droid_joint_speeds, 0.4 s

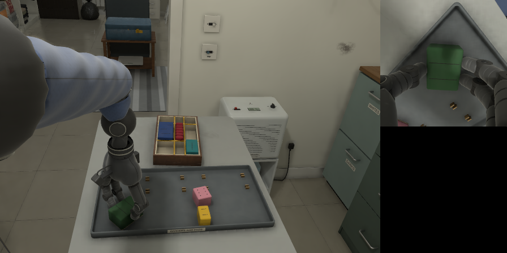R joints 117 40 -125 124 -66 7 48, 628 -214 51, 1 0 -100, -52 85 -1, 52, tips 0 -38 177, 15 37 178, -15 37 179. Torso joints 611. Base. Camera 574 -820 677, 29 80 -53, 95 -31 6

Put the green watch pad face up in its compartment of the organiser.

[0.05, 0.01, 0.03, 0.01, -0.03, 0.05, 0.00, 0.76, 0.000, 0.012, -0.003, 0.000, -0.013, -0.003, 0.000, -0.011, -0.002, 0.000, 0.000, 0.000, 0.000]
